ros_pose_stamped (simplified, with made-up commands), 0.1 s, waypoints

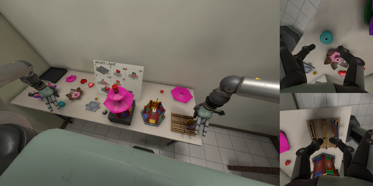R 428 -290 904, -10 0 -100, -100 -3 10, 15, tips 0 -18 145, 23 101 131, 0 15 147, -23 100 131. L 371 753 866, -2 -2 -100, 79 61 -3, 62, tips 0 41 145, 23 -103 129, 0 -39 147, -23 -103 129. Base. Head 13 53. Camera 126 18 1499, 58 13 -81, 22 -98 0
right_pose: {position: {x: 0.4282, y: -0.2897, z: 0.9038}, orientation: {x: 0.716, y: -0.696, z: -0.036, w: 0.032}}
right_gripper: {position: 0.0152}
right_thumb: {thumb_x: 0.0000, thumb_y: -0.0176, thumb_z: 0.1450}
right_index: {index_x: 0.0230, index_y: 0.1007, index_z: 0.1309}
right_middle: {middle_x: 0.0000, middle_y: 0.0154, middle_z: 0.1469}
right_ring: {ring_x: -0.0230, ring_y: 0.1004, ring_z: 0.1311}
left_pose: {position: {x: 0.3710, y: 0.7528, z: 0.8663}, orientation: {x: -0.441, y: -0.898, z: 0.012, w: 0.007}}
left_gripper: {position: 0.0618}
left_thumb: {thumb_x: 0.0000, thumb_y: 0.0409, thumb_z: 0.1451}
left_index: {index_x: 0.0230, index_y: -0.1031, index_z: 0.1287}
left_middle: {middle_x: 0.0000, middle_y: -0.0386, middle_z: 0.1468}
left_ring: {ring_x: -0.0230, ring_y: -0.1031, ring_z: 0.1287}
base: {forward: 0.0000, left: 0.0000, turn_left: 0.000}
head: {pan: 0.224, tilt: 0.933}

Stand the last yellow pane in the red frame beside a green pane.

right_pose: {position: {x: 0.4276, y: -0.2893, z: 0.8879}, orientation: {x: 0.719, y: -0.693, z: -0.036, w: 0.032}}
right_thumb: {thumb_x: 0.0000, thumb_y: -0.0165, thumb_z: 0.1450}
right_index: {index_x: 0.0230, index_y: 0.1022, index_z: 0.1294}
right_middle: {middle_x: 0.0000, middle_y: 0.0153, middle_z: 0.1469}
right_ring: {ring_x: -0.0230, ring_y: 0.1032, ring_z: 0.1284}
left_pose: {position: {x: 0.3711, y: 0.7530, z: 0.8659}, orientation: {x: -0.441, y: -0.898, z: 0.012, w: 0.007}}
left_thumb: {thumb_x: 0.0000, thumb_y: 0.0404, thumb_z: 0.1451}
left_index: {index_x: 0.0230, index_y: -0.1026, index_z: 0.1283}
left_middle: {middle_x: 0.0000, middle_y: -0.0389, middle_z: 0.1469}
left_ring: {ring_x: -0.0230, ring_y: -0.1026, ring_z: 0.1283}
base: {forward: -0.0001, left: 0.0002, turn_left: 0.000}
